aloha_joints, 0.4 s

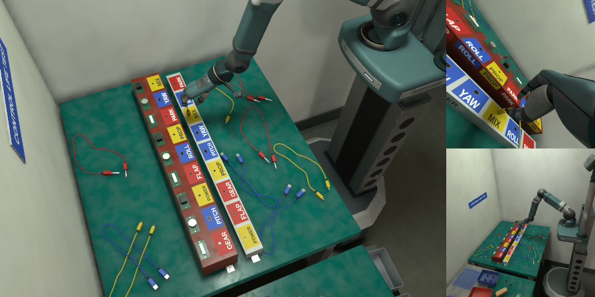R joints 16 55 109 -34 -18, 625 -159 122, 18 -25 -95, 98 -3 19, 15, tips 15 26 124, 15 67 125, 6 44 75. Torso joints 783. Base. Camera 879 729 1226, -21 -51 -83, -92 38 0
[0.281, 0.952, 1.908, -0.590, -0.313, 0.15, 0.015, 0.026, 0.124, 0.015, 0.067, 0.125, 0.006, 0.044, 0.075, 0.783, 0.000, 0.000, 0.000]

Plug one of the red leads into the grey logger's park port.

[0.286, 0.926, 1.955, -0.623, -0.373, 0.18, 0.015, 0.024, 0.124, 0.015, 0.069, 0.125, 0.006, 0.043, 0.074, 0.783, 0.000, 0.000, 0.000]
